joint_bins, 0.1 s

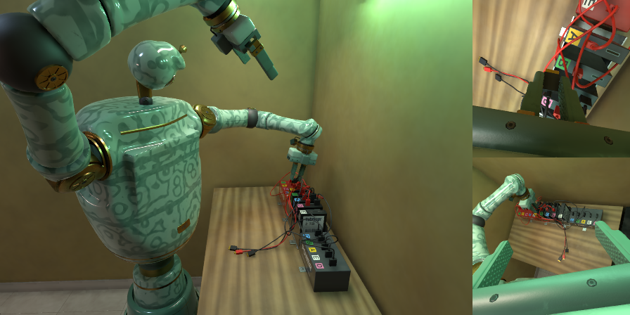R joints 144 26 -87 91 -68 76 4, 383 36 692, 23 68 -69, 80 -54 -27, 110. L joints 49 80 -48 98 132 -118 0, 367 474 233, -19 -13 -97, 79 57 -23, 21. Torso joints 364. Base. Camera 645 -542 700, -46 82 -34, 88 48 -2

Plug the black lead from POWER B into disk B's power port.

128 128 128 128 128 128 128 255 125 129 133 120 130 139 108 0 128 128 128 128
